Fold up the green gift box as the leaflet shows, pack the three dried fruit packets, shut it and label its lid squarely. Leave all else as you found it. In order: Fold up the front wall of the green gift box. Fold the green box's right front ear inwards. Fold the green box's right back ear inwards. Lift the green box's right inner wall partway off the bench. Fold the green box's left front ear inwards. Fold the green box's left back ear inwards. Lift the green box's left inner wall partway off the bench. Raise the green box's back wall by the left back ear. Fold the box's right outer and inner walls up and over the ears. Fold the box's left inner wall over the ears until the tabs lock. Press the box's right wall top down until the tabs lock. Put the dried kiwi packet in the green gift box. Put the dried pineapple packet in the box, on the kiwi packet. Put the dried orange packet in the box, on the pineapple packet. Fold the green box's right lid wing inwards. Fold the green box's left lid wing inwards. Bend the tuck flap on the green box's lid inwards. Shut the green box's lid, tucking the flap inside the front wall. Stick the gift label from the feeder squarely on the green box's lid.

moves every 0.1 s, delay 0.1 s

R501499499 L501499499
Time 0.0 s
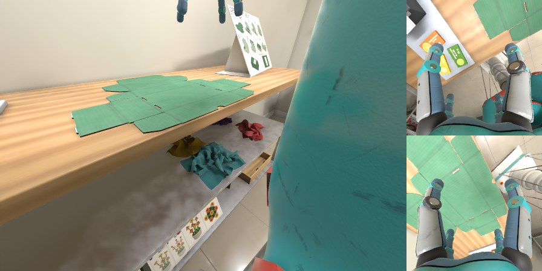C534 R502486346501600500443500418126t500427623i572500623m500572623r428500623e573445351 L436475284501600501557499582126t500573623i573500623m500427623r427500623e412439217 E445534

B496500505
B486500519
R501498498 B474499538
L503497497 B464499552
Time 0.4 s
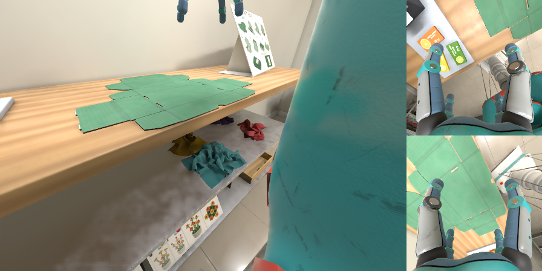C534 R502486346501600500443500418126t500427623i572500623m500572623r428500623e574445350 L436476284501600500557499582126t500573623i573500623m500427623r427500623e411439219 E445534

L501497498 B458501560
R500499500 B458502564
B462503566
B471504559
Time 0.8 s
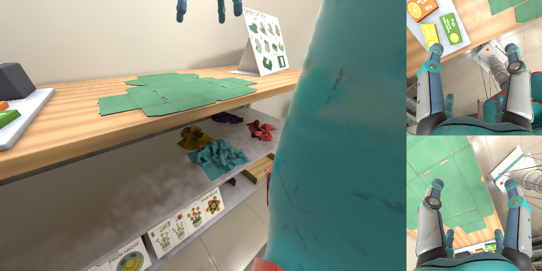C534 R502486346501600500443500418126t500427623i572500623m500572623r428500623e572445351 L436475284501600501557499582126t500573623i573500623m500427623r427500623e411439217 E445534

B484505546
B495506534
L497501501 B499506524
R501499501 B500506522
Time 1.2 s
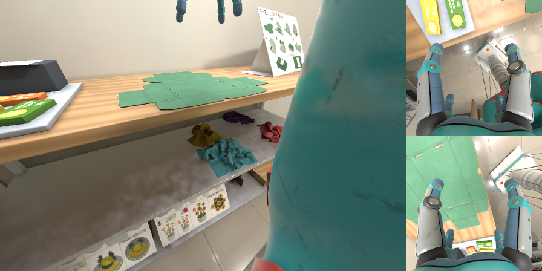C534 R502486346501600500443501418126t500427623i572500623m500572623r428500623e573445351 L436476284501600501557499582126t500573623i573500623m500427623r427500623e412439217 E445534

B501507529
B502508536
B502508543
R499500501 B502509550
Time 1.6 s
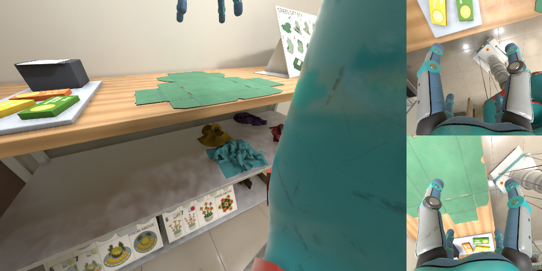C534 R502485346501600500443501418126t500427623i572500623m500572623r428500623e575445350 L436475284501600501557499582126t500573623i573500623m500427623r427500623e411439219 E445534

B502511556
B502513561
L499499499 B502514565
R499499500 B502516569
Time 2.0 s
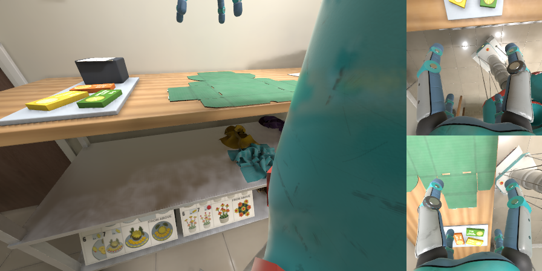C534 R502486346501600500443500418126t500427623i572500623m500572623r428500623e573445351 L436475284501600501557499582126t500573623i573500623m500427623r427500623e411439217 E445534

B502518571
B501521572
B501523574
B501526576
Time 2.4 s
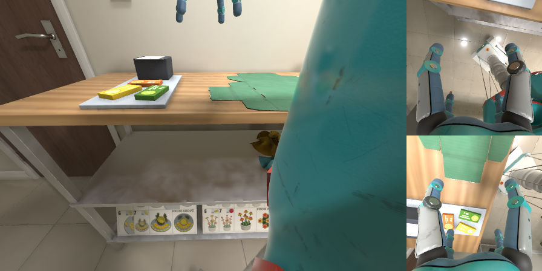C534 R502486346500600500443500418126t500427623i572500623m500572623r428500623e572445351 L436475283501600501557499582126t500573623i573500623m500427623r427500623e411439217 E445534

R499499499 B500528574
B500531571
B500533570
L499499499 B500536564
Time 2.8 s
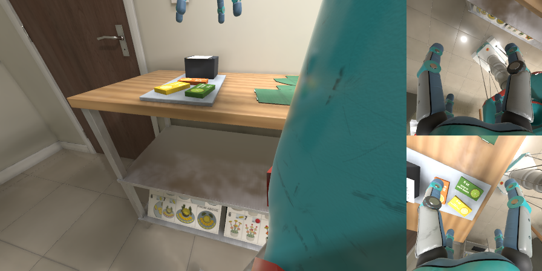C534 R502486346501600500443500418126t500427623i572500623m500572623r428500623e572445351 L436475283501600501557499582126t500573623i573500623m500427623r427500623e411439217 E445534

B499538557
R502499500 B499540551
B499543545
B498546537
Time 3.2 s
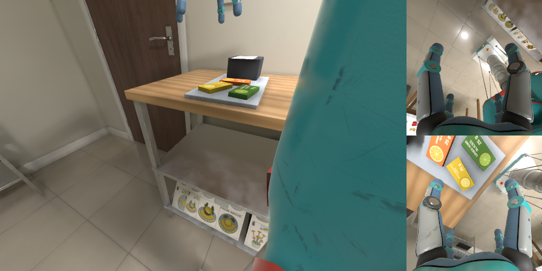C534 R502486346501600500443500418126t500427623i572500623m500572623r428500623e575445349 L436475283501600501557499582126t500573623i573500623m500427623r427500623e411440219 E445534

B497547529
B497549527
B496551521
R499499499 B496552512
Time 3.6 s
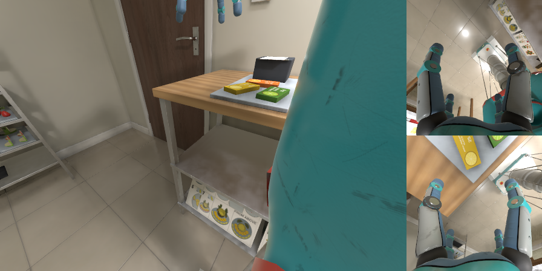C534 R502486346501600500443501418126t500427623i572500623m500572623r428500623e573445351 L436475283501600501557499582126t500573623i573500623m500427623r427500623e412439217 E445534

L503498500 B496552514
L503497499
R501498499 B490553510
B480552510
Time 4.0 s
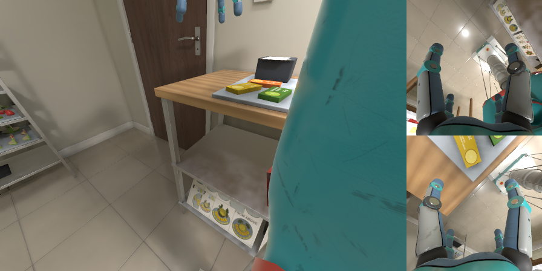C534 R502486346501600500443501418126t500427623i572500623m500572623r428500623e574445351 L436476284501600500557499582126t500573623i573500623m500427623r427500623e412439217 E445534

B468551521
B458549524
B450548524
B443547525
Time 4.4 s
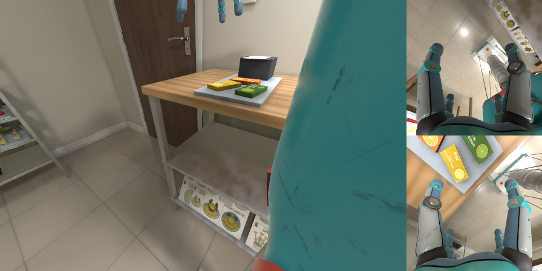C534 R502485346501600500443500418126t500427623i572500623m500572623r428500623e573445351 L436475284501600500557499582126t500573623i573500623m500427623r427500623e412439217 E445534

B438546525
B436545525
B437543525
B440542525
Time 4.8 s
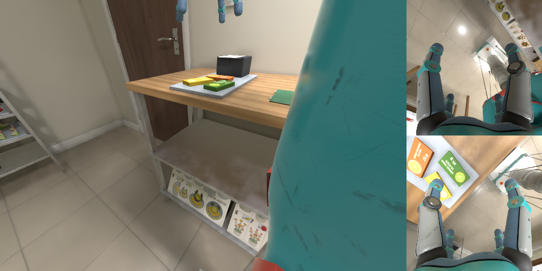C534 R502485346501600500443500418126t500427623i572500623m500572623r428500623e573445351 L436475284501600501557499582126t500573623i573500623m500427623r427500623e411439217 E445534

B446541526
B455541526
B466540526
B478540526
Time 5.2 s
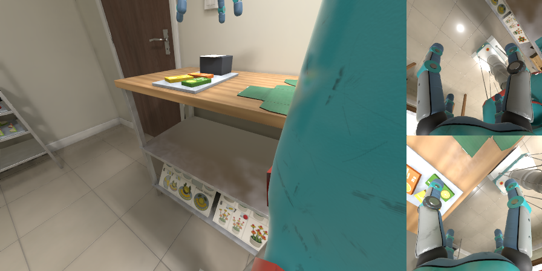C534 R502485346500600500443500418126t500427623i572500623m500572623r428500623e572445351 L436475283500600501557499582126t500573623i573500623m500427623r427500623e411439217 E445534

R498500501
hold
hold
hold
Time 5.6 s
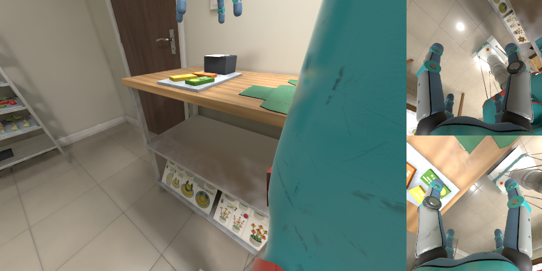C534 R502486346501600500443501418126t500427623i572500623m500572623r428500623e573445351 L436476284501600501557499582126t500573623i573500623m500427623r427500623e412439217 E445534

hold
R502498499
hold
hold
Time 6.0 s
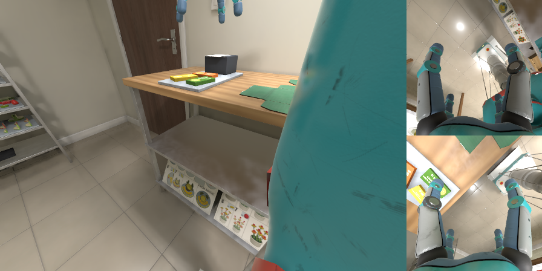C534 R502486346501600500443501418126t500427623i572500623m500572623r428500623e573445351 L436475284501600501557499582126t500573623i573500623m500427623r427500623e411439217 E445534

R502498499
hold
R500499500 B500500499
B500500496
